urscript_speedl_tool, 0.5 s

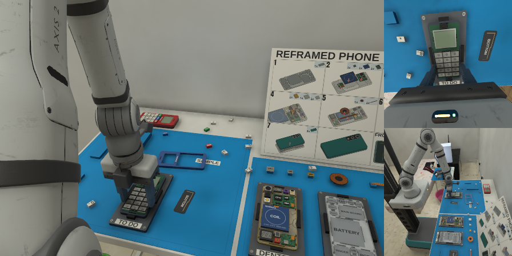R -153 489 470, 0 100 2, 96 0 -27, 58. Camera 518, -3 54 84, 100 6 0

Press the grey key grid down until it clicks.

speedl(in_tool([0.001, 0.000, -0.004, 0.00, 0.00, 0.00]), a=5)
rq_move(86)
